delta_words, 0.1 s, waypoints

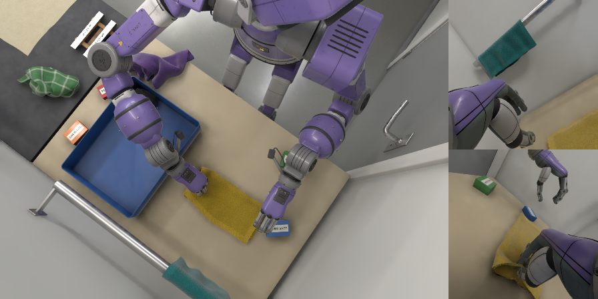R -86 1275 80, 3 99 -13, 80 -10 -59, 0, tips 16 43 122, 22 59 126, 4 55 124, -12 56 122. L 111 1169 -32, -26 84 -48, 40 54 74, 40, tips 15 -19 124, 21 -74 126, 4 -75 125, -12 -74 121. Base. Camera 1302, 0 99 15, 100 0 0

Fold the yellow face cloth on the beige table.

R up 4 open 14t499486503i499503500m501508502r500507500 L right 1 down 1 cw 1 open 1t500500500i500500500m500500500r500500500 B500500500
